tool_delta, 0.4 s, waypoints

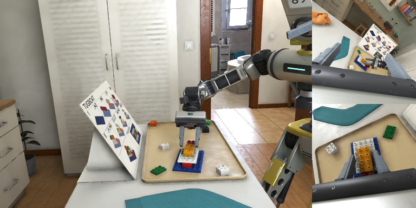R 99 391 892, -16 70 -70, -97 0 23, 43. L 355 48 660, -93 36 7, -9 -42 90, 110. Base. Camera 1263, -1 26 97, 100 5 0

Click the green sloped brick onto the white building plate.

R477492448516501485500 L500500500 B500500500
